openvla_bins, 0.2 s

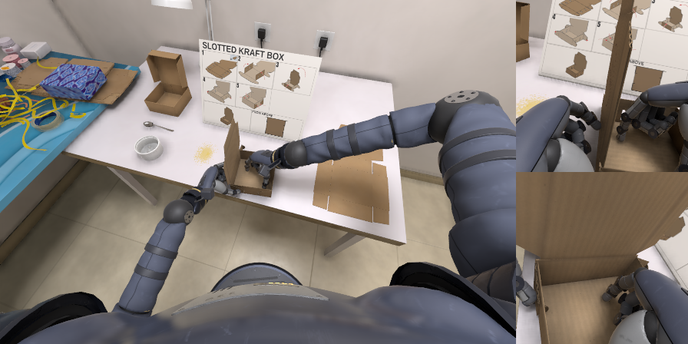R -9 16 714, -18 64 74, -65 -65 40, 53, tips 16 -1 124, 15 91 126, 7 43 73, -10 40 65, -21 39 58. L -79 23 681, 70 9 71, 23 91 -34, 50, tips 15 -2 124, 15 -90 124, 6 -43 74, -10 -40 66, -21 -39 60. Base. Head -5 58. Camera 1345, 0 -53 -85

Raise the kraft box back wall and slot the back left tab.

128 128 128 128 128 128 142 128 128 128 128 128 128 128 128 128 128 128 128 128 128 128 128 128 128 128 128 128 127 128 128 128 128 128 128 128 128 128 128 128 128 128 128 128 128 128 128 128 128
